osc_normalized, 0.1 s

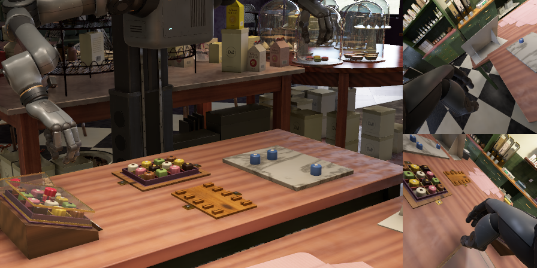R 351 -636 91, 0 1 -100, 99 14 0, 32, tips 17 21 124, 26 70 125, 6 70 125, -13 40 66. L 450 244 291, 0 0 -100, -100 0 0, 32, tips 17 -23 124, 26 -71 125, 6 -71 124, -15 -72 121. Camera 1509 -1359 506, -67 69 -27, 72 70 -1

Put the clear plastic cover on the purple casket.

[-0.063, -0.125, -0.001, 0.003, -0.002, -0.030, 0.45, 0.000, 0.000, 0.000, 0.000, 0.000, 0.000, 0.000, 0.000, 0.000, 0.000, 0.000, 0.000, 0.000, 0.000, 0.000, 0.000, 0.000, 0.000, 0.34, 0.000, 0.000, 0.000, 0.000, 0.000, 0.000, 0.000, 0.000, 0.000, 0.000, 0.000, 0.000]
